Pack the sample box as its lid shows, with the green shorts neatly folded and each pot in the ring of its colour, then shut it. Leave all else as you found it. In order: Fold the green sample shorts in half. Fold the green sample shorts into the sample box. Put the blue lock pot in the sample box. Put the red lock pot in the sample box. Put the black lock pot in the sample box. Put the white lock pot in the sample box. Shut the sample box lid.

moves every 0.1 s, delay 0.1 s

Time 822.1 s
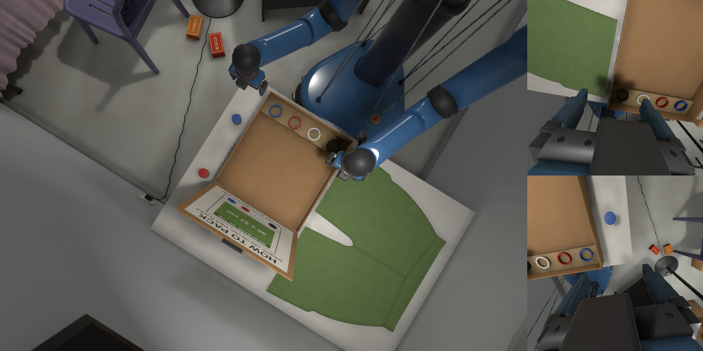C588 R488806336500600500414500550094e551771379 L565806267500600500413500550094e628764313

hold
R505500500
R511500501
R521501503
R532502504
R539502504
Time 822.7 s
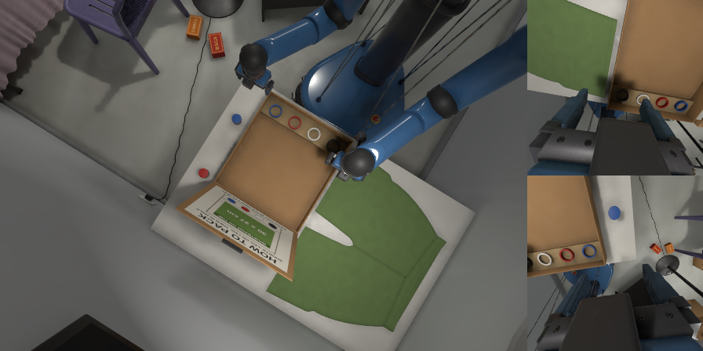C588 R497807337500600500414500550094e558772383 L565806267500600500413500550094e628764313

R540502504
R539503504
R539503504
R539502504
R538502504
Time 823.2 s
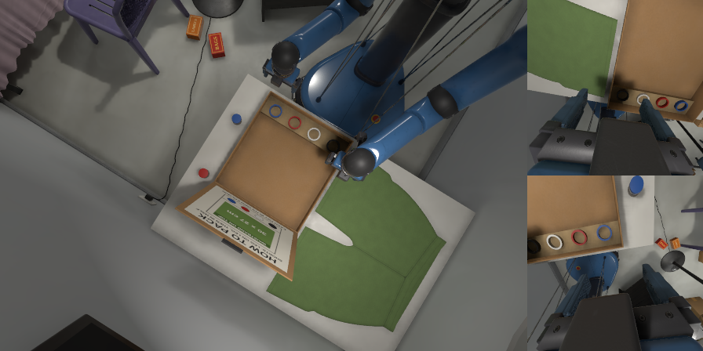C588 R516808339499600500414499550094e569773392 L565806267500600500413500550094e628764313

R532502503
R523502503
R513501502
R505500500
hold
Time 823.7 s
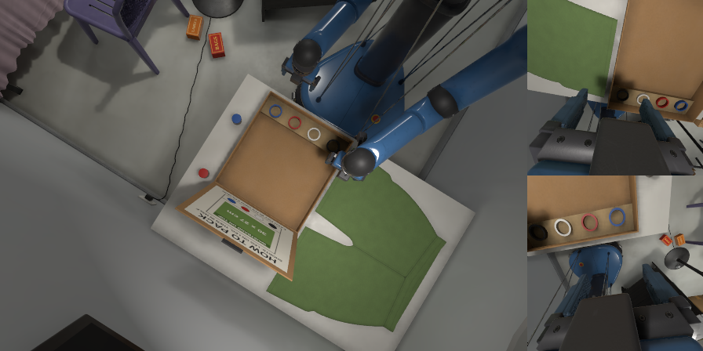C588 R529809341499600500414500550094e576772401 L565806267500600500413500550094e628764313

hold
hold
B502501501
B507503504
R500500500 B513507508
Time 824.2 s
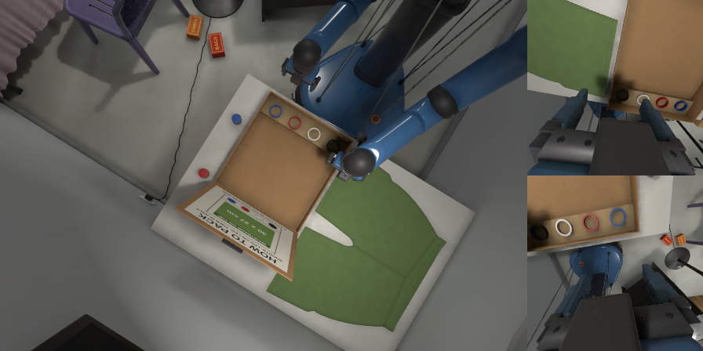C588 R529808340500600500413500550094e576772400 L565806266500600500413500550094e628764311

B519511512
B525514515
B530516517
B533518519
B534519521
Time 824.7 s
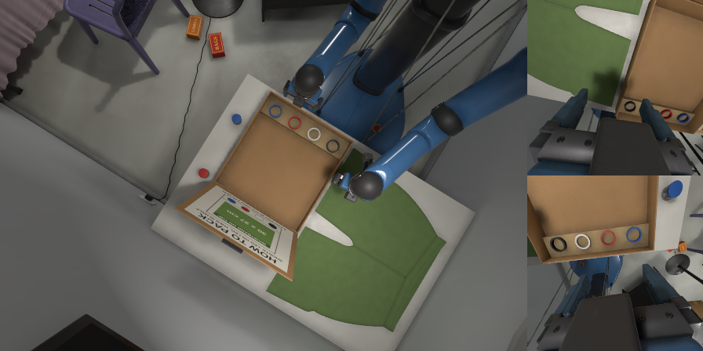C588 R532809317500600500410500545094e575772381 L572806246500600500410500544094e632764296

B534519521
B534518521
B532518520
B530516518
B526514515
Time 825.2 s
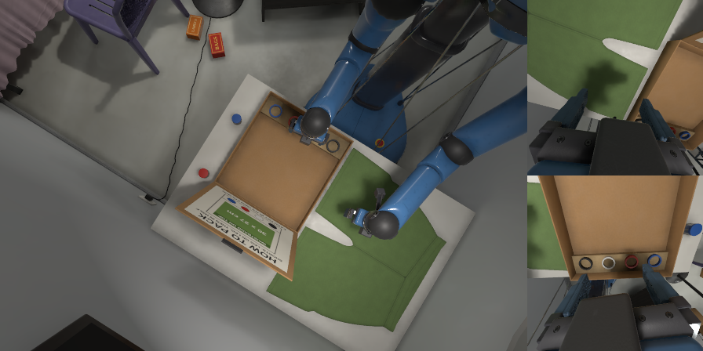C588 R537809290500600500407500538094e575772356 L583806221500600500407500537094e639764276

B521511512
B514508509
L500498503 B508504505
hold
hold
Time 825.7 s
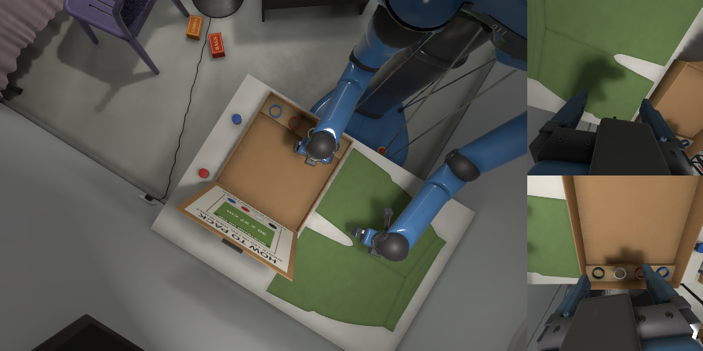C588 R539809279500600500406500535094e576772347 L587806212500600500406500535094e642764268

B501501501
B503502502
B504502502
B504502502
B505503503
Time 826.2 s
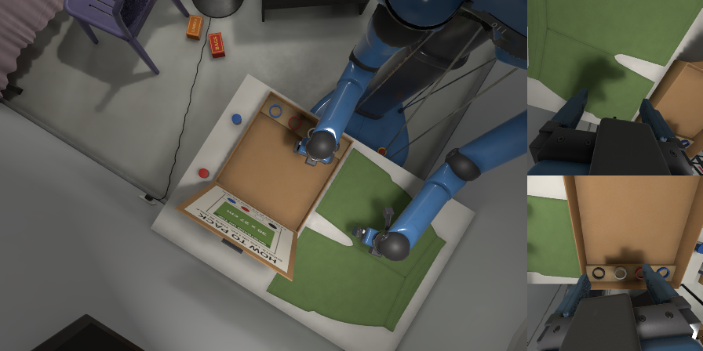C588 R540809277500600500406500534094e576772345 L588806211500600500406500534094e642764267

B506503503
B506503504
B506503504
B507504504
B508504504
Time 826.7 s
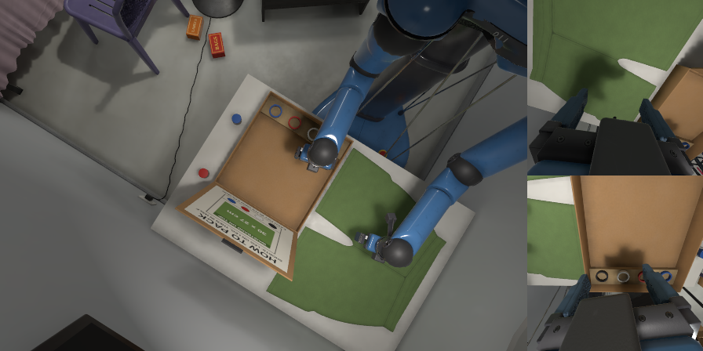C588 R541809273500600500406500533094e576772342 L590806207500600500406500533094e643764264

B508504505
B508504505
B509505505
B509505506
B509505506
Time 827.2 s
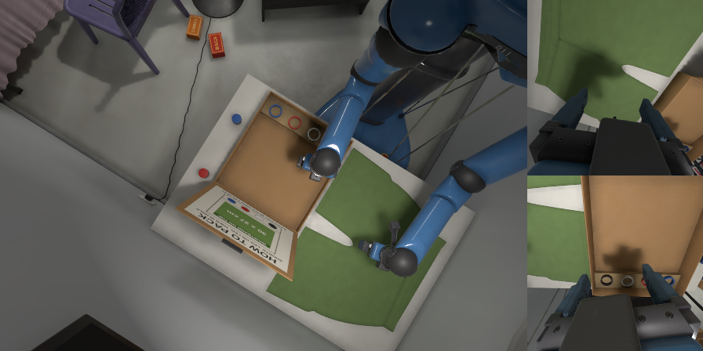C588 R543809265500600500405500531094e577772334 L593806201500600500405500531094e646764258

B509505506
B510505505
B510505505
B509505506
B509505506
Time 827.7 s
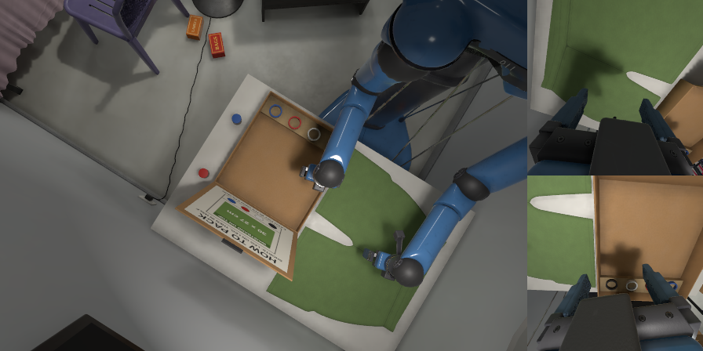C588 R545809258500600500404500529094e577772329 L597806194500600500404500529094e648764254

B509505505
B509504505
B508504505
B507504505
B507504504
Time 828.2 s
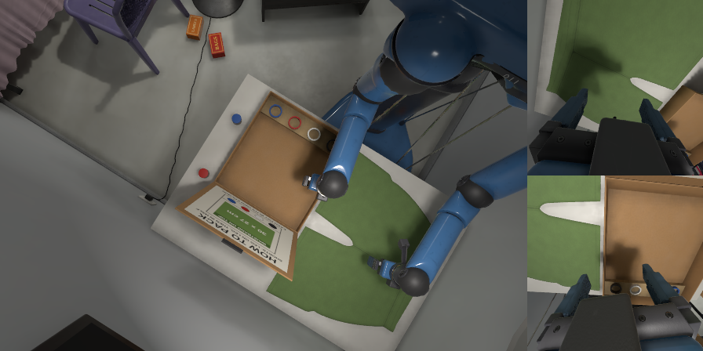C588 R548809251500600500404500527094e578772321 L601806188500600500404500527094e651764248

B507503504
B506503504
B505503503
B505503502
B504502502
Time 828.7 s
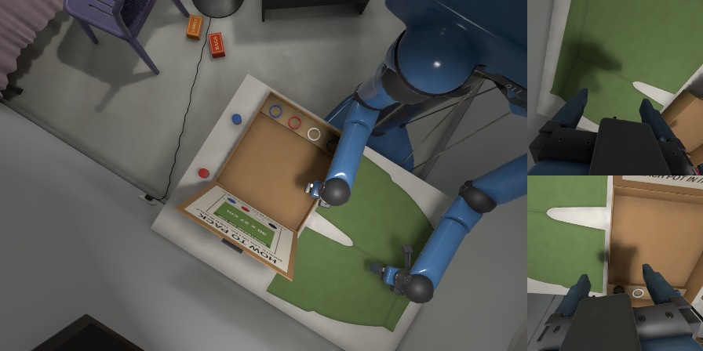C588 R549809246500600500403500526094e579772317 L603806184500600500403500526094e652764245

B503502502
B502501502
hold
hold
hold
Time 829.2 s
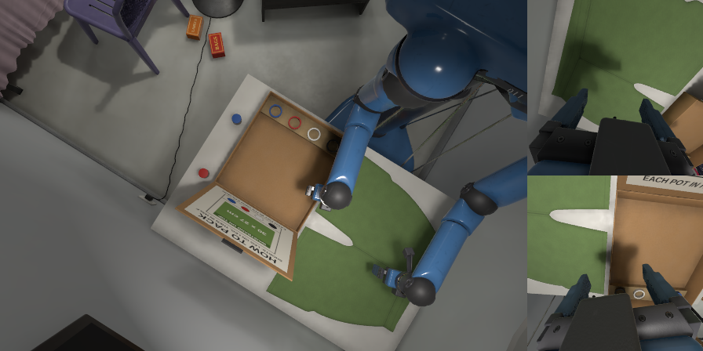C588 R550809245500600500403500525094e579772316 L604806183500600500403500525094e653764244

hold
hold
hold
hold
hold
hold
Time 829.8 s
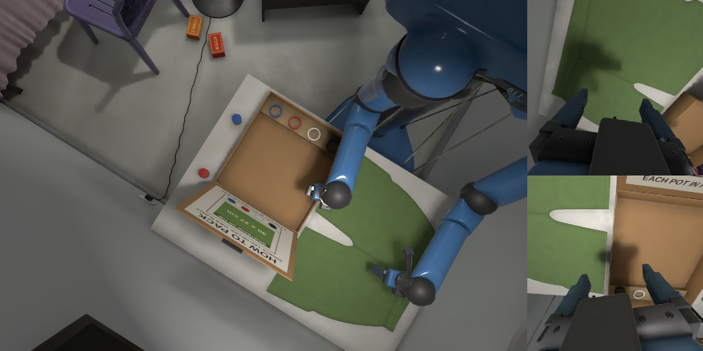C588 R550809245500600500403500525094e579772316 L604806183500600500403500525094e653764244

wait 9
R501500499500501500500 L501500499
R503500496500502500500 L501500498500499500500
R505499492500504500500 L502499496500497500500
R507499489500506500497 L503499494500495500497
R509500485500508500500 L504499492500494500500
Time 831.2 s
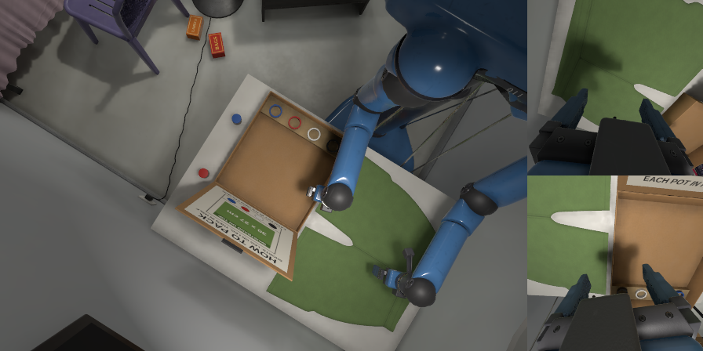C588 R552809243500600500405500530094e578773314 L605806182500600500403500522094e653763243

R511499481500510500494 L505499490500493500494
R513499477500512500500 L506498487500492500500
R514499474500513500497 L506497485500491500493
R514498472500515500500 L506497484500490500500
R512497471499516499500 L507496484500489500500
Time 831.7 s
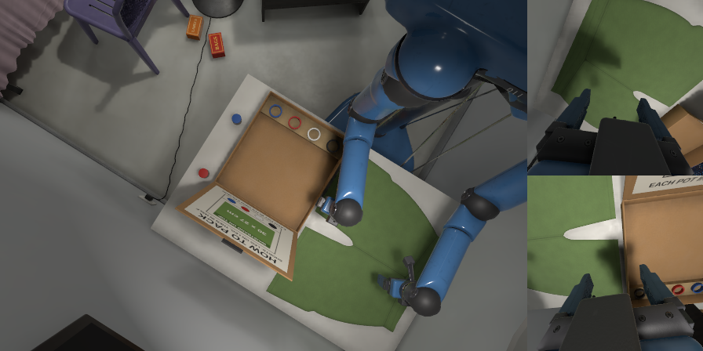C588 R558808231499600500413499550085e574773304 L608805175500600500400500507085e652761239

R510497471499516499500 L508496484500489500500
R508497471500516500495 L507495484500489500495
R506497472500515500500 L506495484500489500500
R503497473500515500497 L506494483499489500497
R499496474500516500500 L506494484499489500500
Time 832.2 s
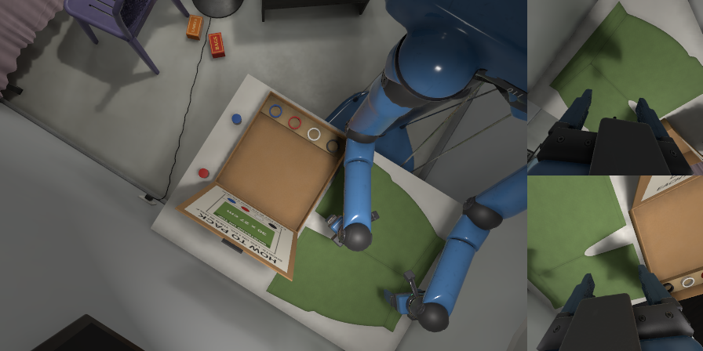C588 R563807216500600500430500572080e573773292 L611803167500600500401500488080e652759234

R496496475499516500497 L506494484500489500497
R493496476499516500500 L505494484500489500500
R491496477500516500497 L505493483500489500500
R489495477500515500500 L506493483500489500500
R488494477499515500497 L505493483500489500494
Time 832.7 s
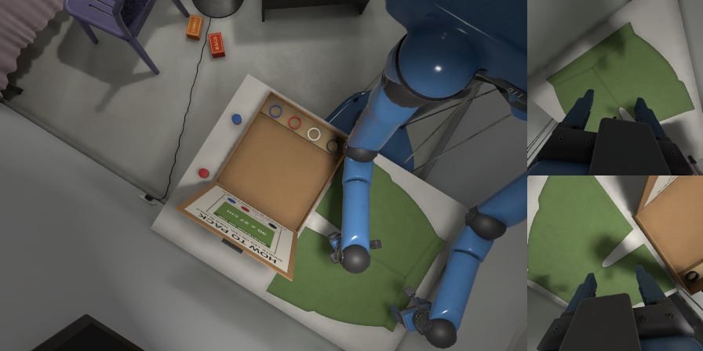C588 R560805201500600501458499591071e570769275 L615799157500600500406500465074e652753226

R487493476499516500500 L505493483500489500500
R486492475500516500497 L505493483500490500497
R485491474500516500500 L505492484500490500500
R485490474500516500497 L504491484499489500496
R484489473500515500500 L504491483499489500500
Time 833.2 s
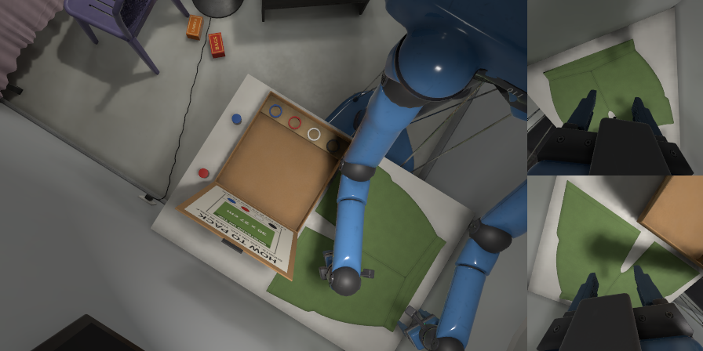C588 R553801187500600500487500599062e566763261 L618796148500600500415500447060e651748218

R483488473499515500496 L504490483500489500496
R483488472499516500500 L504488483500489500500
R483487471500516500496 L503488483500489500497
R481485471500516500500 L503488483500489500500
R480483471499515501497 L503487483500489500496
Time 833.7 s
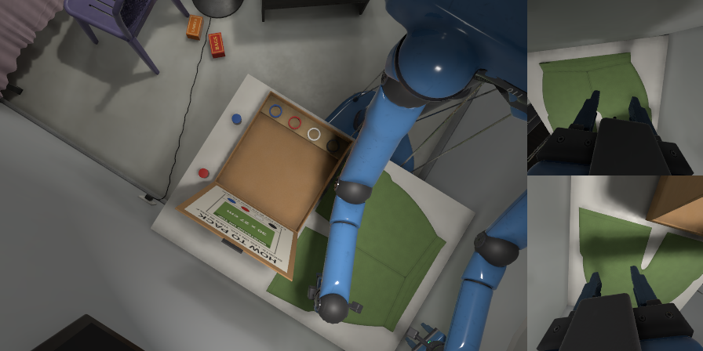C588 R543795172501600501517499598054e560751245 L620790138500600500429500430054e651739210

R480482471500515501500 L503487483500490500500
R480481472500514500497 L503487484500490500500
R481482475499513500500 L502489486500491500500
R483484479499511500500 L502490489499492500497
R486487483500508500500 L501491491499494500500
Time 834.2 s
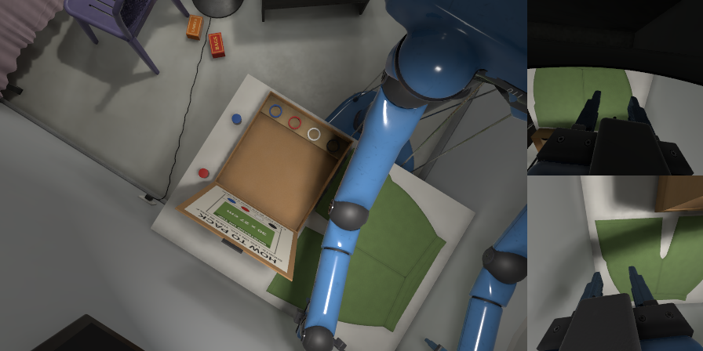C588 R534786157500600500541500591048e555738234 L621784130500600501442500419050e650731204

R490489487500506500500 L501494493500496500500
R494492491499505501500 L501495495500497500500
R496495495499503501497 L501497498500498500500
R498498498500501500497 L500498499
R500499500500500500497
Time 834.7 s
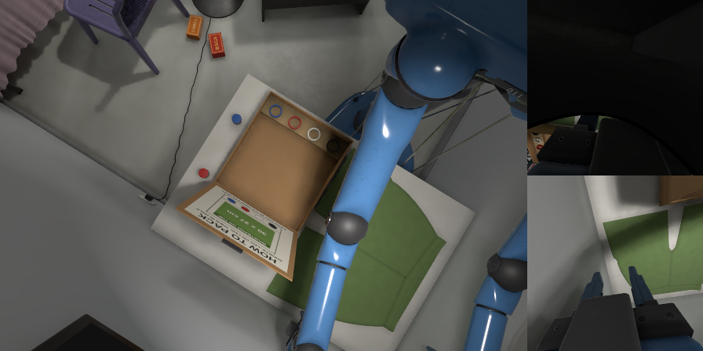C588 R528781151500600500551500586048e551727227 L622781126500600500449500414047e650726201

hold
R500500500500500500497
hold
hold
hold
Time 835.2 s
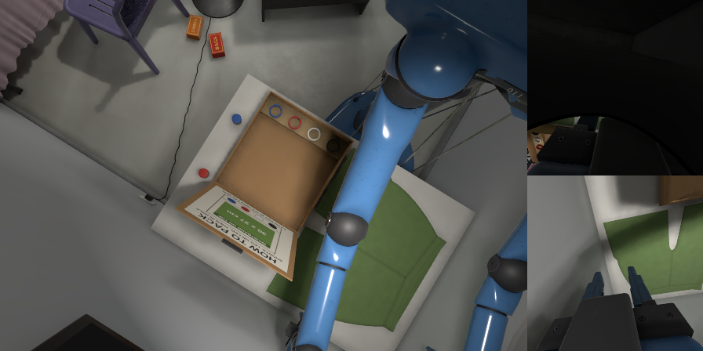C588 R528781150500600500551500586045e551726227 L622781126500600500449500414047e650726201

R501501501 L500501500
R501506501e500507500 L500506501e500506500
R500512500e500513500 L500512501e500514500
R500518500e500519500 L500518500e500520500
R500523500e500521500 L500523499e500521500
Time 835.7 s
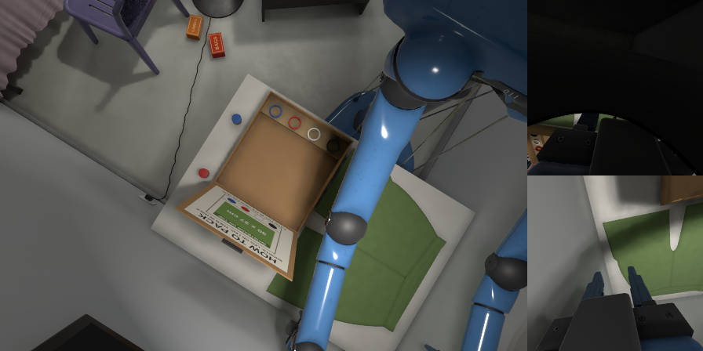C588 R529786151500600500551500586045e551732227 L622786127500600500449500414047e650731201

R500526500e500521500 L500526500e500521500
R500523500e500520500 L501523500e500521500
R500519500e500521500 L501520501e500521500
R500518501e500521500 L500519501e500521500
R500519501e500521500 L500519501e500520500
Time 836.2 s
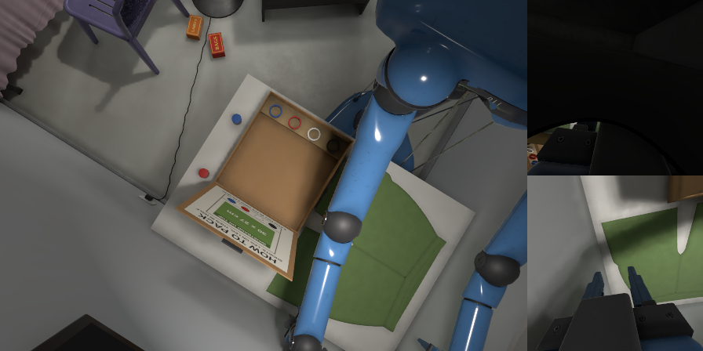C588 R528799151500600500551500586045e551743227 L622799126500600500449500414047e650742201

R500520500e500520500 L500519500e500520500
R500521500e500520500 L500521500e500521500
R500520500e500520500 L500520500e500520500
R500520500e500520500 L500519500e500520500
R500519500e500521500 L500519500e500521500
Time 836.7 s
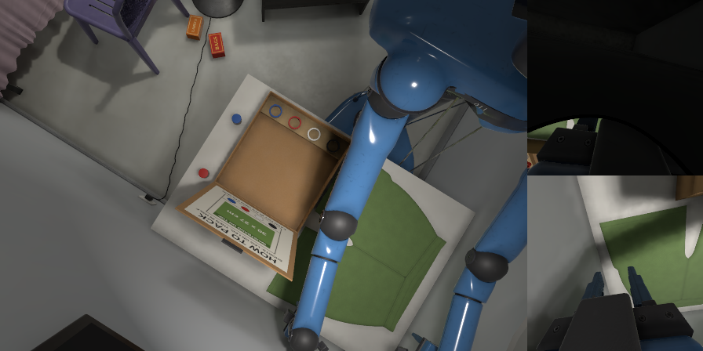C588 R528811150500600500551500586045e551754227 L622810126500600500449500414047e650754201

R500520501e500522500 L500520501e500522500
R500517501e500521500 L500518501e500521500
R500513500e500518500 L500513500e500519500
R500506500 L500506500
hold
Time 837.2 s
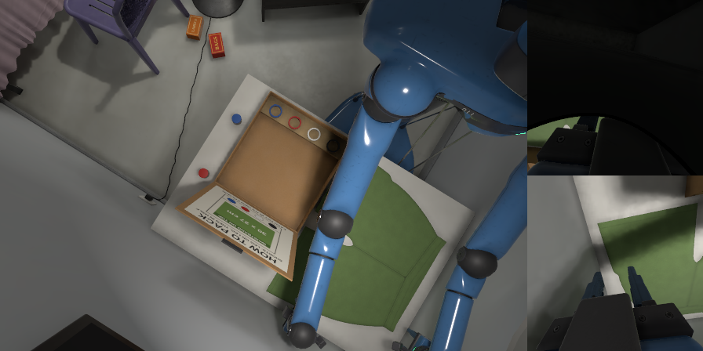C588 R528819150500600500551500586045e551764227 L622819126500600500449500414047e650763201

hold
hold
hold
hold
R500503500e500503500 L500503500e500503500
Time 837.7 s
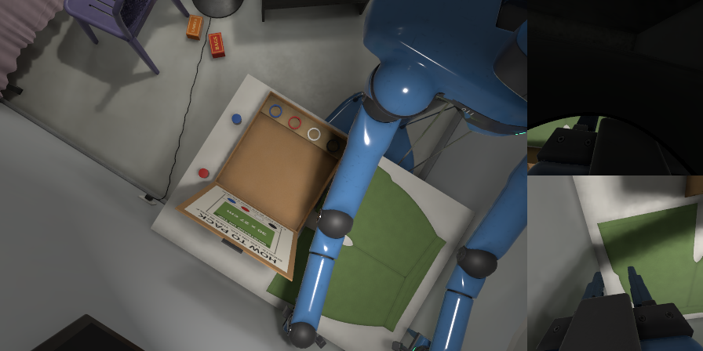C588 R528818151500600500551500586045e551764227 L622818126500600500449500414047e650763201

R501509500e500509500 L500508500e500509500
R501516500e500516500 L500516500e500517500
R500522500e500521500 L500522500e500521500
R500526500e500522500 L500527500e500522500
R500525500e500521500 L500526500e500521500
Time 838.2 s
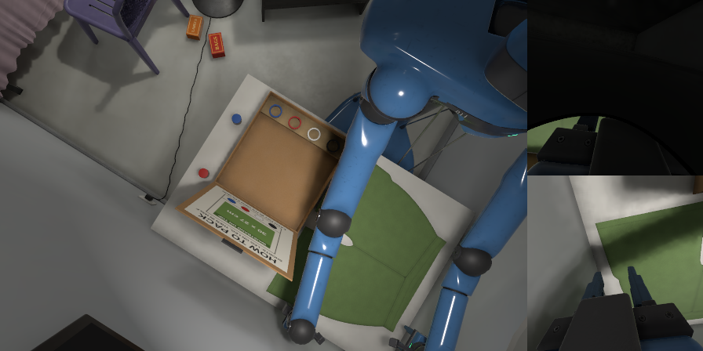C588 R529828151500600500551500586045e551773227 L622828126500600500449500414047e650772201

R500521500e500520500 L500521501e500521500
R500518500e500520500 L501518501e500521500
R500519501e500521500 L501519501e500521500
R500519501e500521500 L500519500e500520500
R500520500e500520500 L500520500e500520500
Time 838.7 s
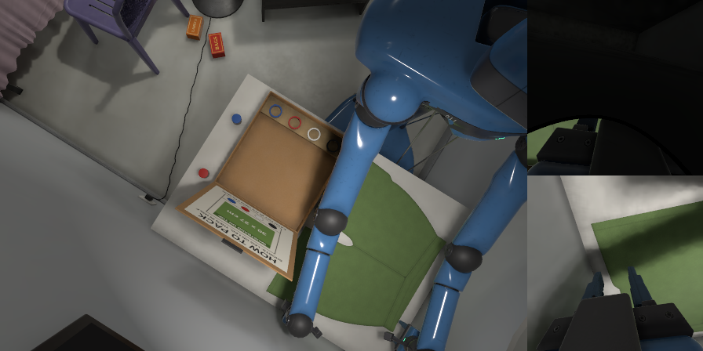C588 R529840151500600500551500586045e551784227 L622840126500600500449500414047e650783201

R500519500e500520500 L500519500e500520500
R500515500e500520500 L500515500e500520500
R500507500e500514500 L500507500e500513500
hold
hold
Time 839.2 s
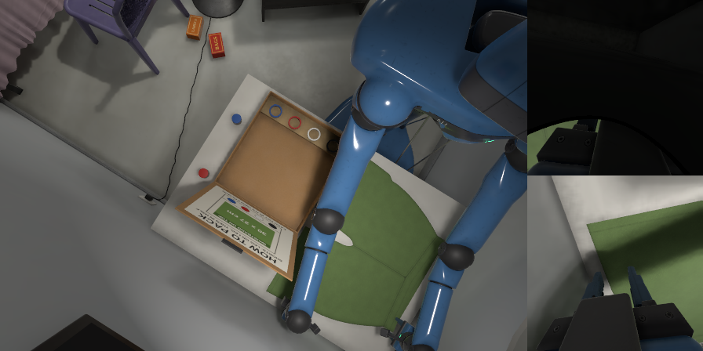C588 R528846150500600500551500586045e551792227 L622846126500600500449500414047e650791201

hold
R500501501
hold
R500505500 L500504501
R501510501 L501510501
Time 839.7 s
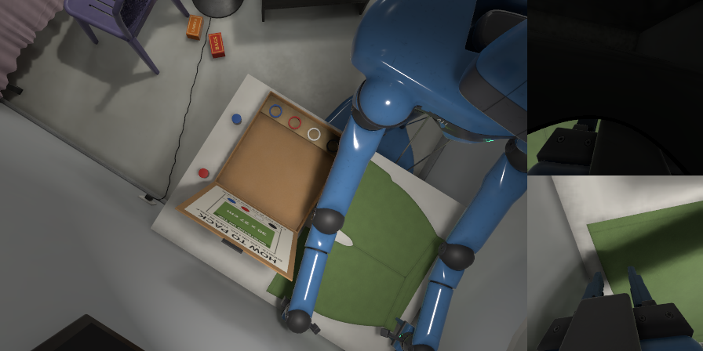C588 R528847151500600500551500586045e551792227 L622847126500600500449500414047e650791201

R501514502 L502515502
R501518502 L502517502
R501518501 L501517502
R501515501 L501515502
R501509501 L501509501
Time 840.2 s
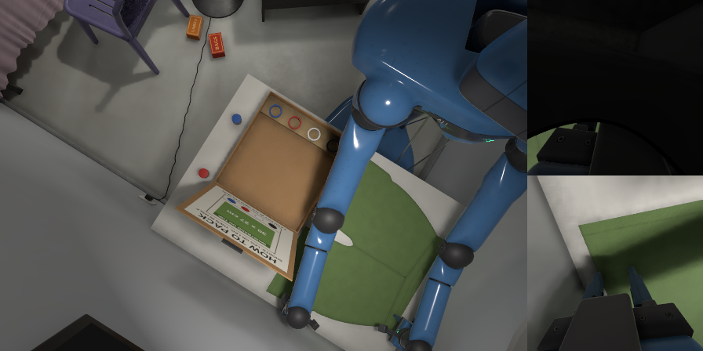C588 R529856151500600500551500586045e552793228 L622856127500600500449500414047e650793202

L501503501
L500500500500500500497
hold
hold
L500500501500500500509
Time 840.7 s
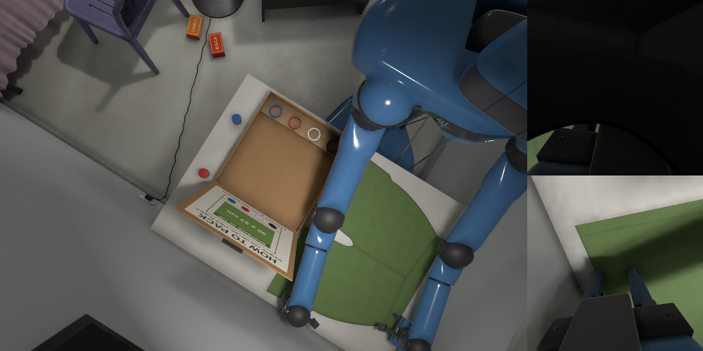C588 R529857151500600500551500586045e552794228 L622856127500600500449500414044e650793202

hold
hold
hold
R500501500 L501501500
R500502500 L501503500
